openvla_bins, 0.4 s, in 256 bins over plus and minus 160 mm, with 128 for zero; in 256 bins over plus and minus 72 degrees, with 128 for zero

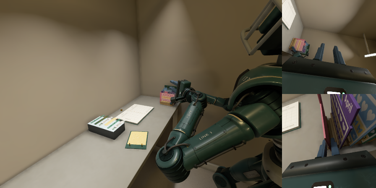R 295 82 1223, -60 49 63, 57 -29 77, 14. L 181 -53 745, -38 -40 83, 2 -91 -42, 30. Base. Camera 510, -5 -95 -31

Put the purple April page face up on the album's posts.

121 129 125 128 134 130 1 128 128 128 128 128 128 69 128 128 128
